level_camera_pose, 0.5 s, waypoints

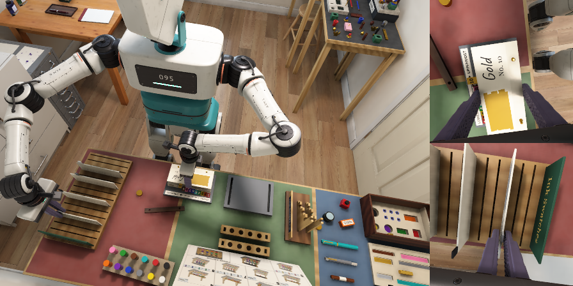R -517 955 271, 0 100 0, -21 0 -98, 10. L -45 958 433, 0 100 0, 17 0 99, 79. Base. Camera 1032, 5 85 53, 100 -5 0
R371739318500600500479500402010 L489740358500600500517500599079 B500500500

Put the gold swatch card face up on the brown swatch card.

R371739318501600500479501402000 L489744358500600499517500599093
